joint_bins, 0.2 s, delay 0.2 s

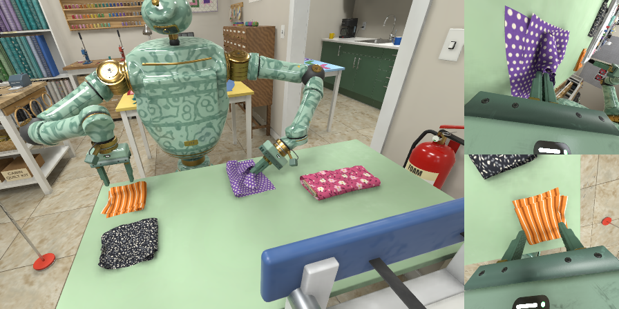R joints 52 58 -49 132 120 -131 112, 368 -256 898, 0 -1 -100, 0 -100 1, 66. L joints 79 73 -107 112 145 -42 9, 374 213 831, 1 -79 -62, 0 -62 79, 2. Torso joints 289. Base. Camera 1054 -18 1338, -84 18 -51, 24 97 -5

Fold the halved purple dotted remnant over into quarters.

128 128 128 128 128 128 128 152 129 130 128 130 128 126 130 93 128 128 128 128
